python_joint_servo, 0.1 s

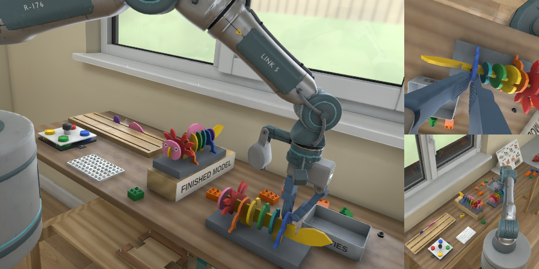R joints 47 65 61 1 54 -54, 518 -517 83, 1 2 -100, -12 99 2, 5. Torso joints 202. Base. Camera -80 -763 481, 70 62 -35, 69 -72 10
arm.servo_j([0.821, 1.132, 1.073, 0.021, 0.943, -0.949])
arm.gripper.move(0.005)
torso.move(0.202)
base.move(0.000, 0.000, 0.000)

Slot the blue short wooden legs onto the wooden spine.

arm.servo_j([0.820, 1.144, 1.074, 0.021, 0.928, -0.949])
arm.gripper.move(0.000)
